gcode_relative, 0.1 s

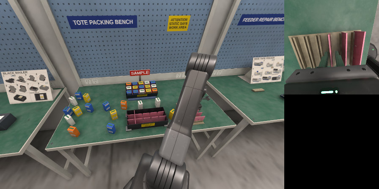R 631 -120 40, 0 0 -100, -87 -50 0, 22. Base. Camera -88 32 727, 72 29 -64, 38 -93 0

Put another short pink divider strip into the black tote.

G91 G1 X0.3 Y0.5 Z-0.1 A0.0 B0.0 C0.0 S0.2
